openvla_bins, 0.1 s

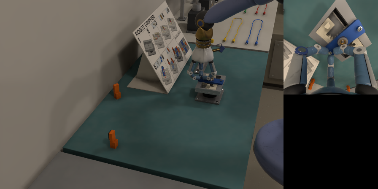R 245 -66 1468, 3 84 54, -10 54 -84, 14, tips 0 -15 132, 13 7 132, -13 7 133. Camera 817, -4 -84 -54

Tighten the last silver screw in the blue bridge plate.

128 128 128 126 91 103 26 128 128 128 128 128 128 128 128 128
